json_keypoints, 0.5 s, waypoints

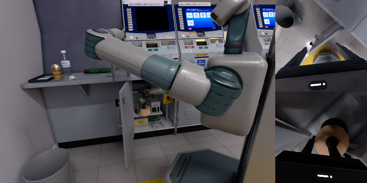R 768 -374 342, 37 -4 -93, -13 -99 -1, 51. L 627 24 791, 0 0 -100, 0 -100 0, 128. Camera 23 676 986, 56 -76 -32, -81 -58 -4
{"right": {"points": [722.9, -368.4, 453.2, 772.4, -338.7, 342.3, 763.1, -408.7, 341.9]}, "left": {"points": [627.2, 23.7, 911.0, 627.4, -50.2, 790.9, 627.3, 97.8, 791.0]}}

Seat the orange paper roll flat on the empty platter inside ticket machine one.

{"right": {"points": [723.5, -368.2, 450.9, 773.8, -330.9, 339.7, 762.3, -416.8, 339.5]}, "left": {"points": [626.9, 23.8, 911.2, 627.1, -50.2, 791.2, 627.1, 97.8, 791.2]}}
